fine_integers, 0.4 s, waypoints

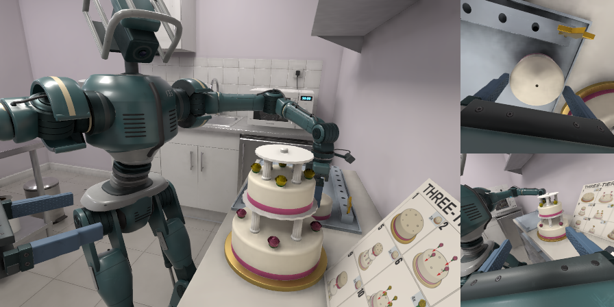R 394 -318 238, 8 99 -9, 100 -8 0, 110. L 512 338 67, 1 0 -100, 38 -93 0, 109. Base. Camera 757 -429 438, -59 75 -30, 77 63 4
39365,-31794,23831,-13329,-12403,-12220,11000,51208,33809,6674,30804,6000,86,10917,0,0,0

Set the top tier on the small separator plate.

39366,-31798,23829,-13330,-12401,-12220,11000,51192,33810,3794,30811,5999,99,10917,-2,23,3
